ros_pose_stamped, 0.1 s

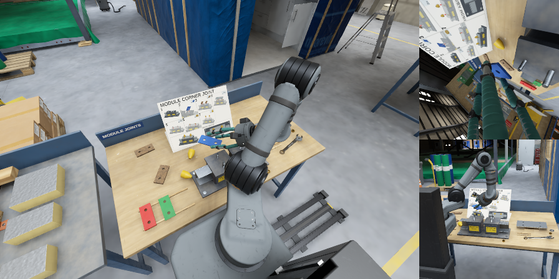R 475 -143 1013, 65 55 -53, -39 -36 -85, 60. Base. Camera 8 132 1634, 58 -31 -76, -47 -88 0
pose: {position: {x: 0.4755, y: -0.1432, z: 1.0130}, orientation: {x: -0.797, y: 0.358, z: -0.209, w: 0.440}}
gripper: {position: 0.0597}
base: {forward: 0.0000, left: 0.0000, turn_left: 0.000}

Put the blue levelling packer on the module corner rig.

pose: {position: {x: 0.4547, y: -0.1713, z: 1.0254}, orientation: {x: -0.768, y: 0.417, z: -0.242, w: 0.423}}
gripper: {position: 0.0471}
